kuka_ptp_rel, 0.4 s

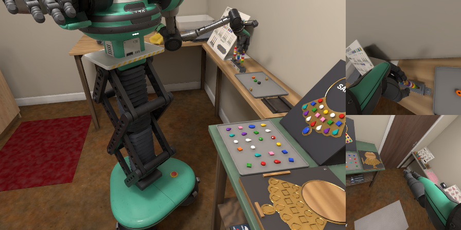R joints 66 111 -33 127 103 -76 25, 342 -377 1263, 0 0 -100, 100 0 0, 30, tips 55 104 74, 27 143 97, 5 153 102, -18 145 97, -40 123 85. L joints -22 15 58 115 3 -87 47, 153 650 919, 0 0 -100, 7 -100 0, 23, tips 15 -28 124, 21 -65 126, 4 -66 125, -12 -66 122, -28 -67 110. Torso joints 352. Base. Camera 799 -507 1334, -62 57 -55, 70 72 -4

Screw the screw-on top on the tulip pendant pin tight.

R: PTP_REL {A1 0.11, A2 0.15, A3 -0.09, A4 0.06, A5 0.10, A6 0.07, A7 -0.07}
R: GRIP(29.4)
L: PTP_REL {A1 8.16, A2 1.49, A3 -3.19, A4 -4.28, A5 -12.26, A6 -11.27, A7 13.70}
L: GRIP(8.7)
L: SET_thumb({thumb_x 0.1, thumb_y -4.6, thumb_z 0.0})
L: SET_index({index_x 0.0, index_y 6.8, index_z 0.1})
L: SET_middle({middle_x 0.0, middle_y 4.7, middle_z 0.0})
L: SET_ring({ring_x 0.0, ring_y 5.8, ring_z 0.0})
L: SET_little({little_x -0.1, little_y 7.2, little_z 0.0})
